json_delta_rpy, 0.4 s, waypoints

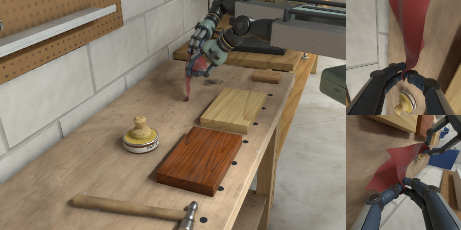R 452 -661 160, 71 44 -56, 33 50 80, 0, tips 0 -7 145, 12 6 147, -12 4 147. L 526 -495 145, 56 -46 -69, -53 44 -73, 0, tips 0 6 145, 12 -3 147, -12 -3 147. Camera 969 612 615, -28 -84 -47, -94 34 -5

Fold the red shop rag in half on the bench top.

{"right": {"position": {"x": -34.7, "y": 8.3, "z": -33.3}, "rotation": {"roll": -0.6, "pitch": 0.5, "yaw": 1.6}, "thumb": {"thumb_x": 0.0, "thumb_y": 13.4, "thumb_z": -6.5}, "index": {"index_x": 0.0, "index_y": -10.8, "index_z": -4.8}, "middle": {"middle_x": 0.0, "middle_y": -10.3, "middle_z": -4.9}}, "left": {"position": {"x": -34.3, "y": 8.5, "z": -34.0}, "rotation": {"roll": 3.1, "pitch": 3.7, "yaw": -1.9}, "thumb": {"thumb_x": 0.0, "thumb_y": -11.3, "thumb_z": -5.4}, "index": {"index_x": 0.0, "index_y": 9.5, "index_z": -5.2}, "middle": {"middle_x": 0.0, "middle_y": 10.8, "middle_z": -5.1}}}
